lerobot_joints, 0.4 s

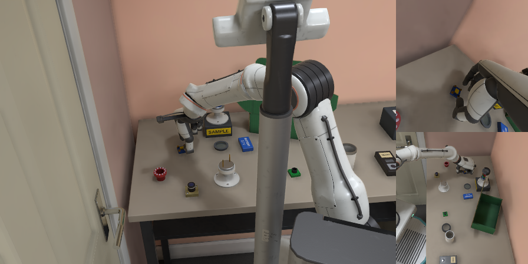R joints -60 21 100 -41 32 40, 432 561 22, 2 0 -100, 81 59 1, 26, tips 24 34 154, 24 100 157, 9 62 106, -14 57 93, -30 55 85. Torso joints 435. Base. Camera -612 58 854, 76 33 -56, 36 -93 -5
{"j1.pos": -59.5, "j2.pos": 21.3, "j3.pos": 99.8, "j4.pos": -40.9, "j5.pos": 31.7, "j6.pos": 40.4, "grip.pos": 19, "thumb_x.pos": 23.5, "thumb_y.pos": 33.8, "thumb_z.pos": 154.4, "index_x.pos": 23.6, "index_y.pos": 99.6, "index_z.pos": 156.8, "middle_x.pos": 9.1, "middle_y.pos": 61.8, "middle_z.pos": 105.7, "ring_x.pos": -13.7, "ring_y.pos": 56.9, "ring_z.pos": 93.5, "little_x.pos": -30.2, "little_y.pos": 55.3, "little_z.pos": 84.7, "t1.pos": 434.7, "forward.pos": 0.0, "left.pos": 0.0, "turn_left.pos": 0.0}

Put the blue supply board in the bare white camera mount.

{"j1.pos": -60.0, "j2.pos": 22.3, "j3.pos": 99.5, "j4.pos": -42.0, "j5.pos": 31.2, "j6.pos": 42.2, "grip.pos": 19, "thumb_x.pos": 23.4, "thumb_y.pos": 33.6, "thumb_z.pos": 154.6, "index_x.pos": 23.6, "index_y.pos": 99.6, "index_z.pos": 156.7, "middle_x.pos": 8.9, "middle_y.pos": 61.9, "middle_z.pos": 105.1, "ring_x.pos": -13.8, "ring_y.pos": 56.9, "ring_z.pos": 93.6, "little_x.pos": -29.5, "little_y.pos": 55.3, "little_z.pos": 85.2, "t1.pos": 434.7, "forward.pos": 0.0, "left.pos": 0.0, "turn_left.pos": 0.0}
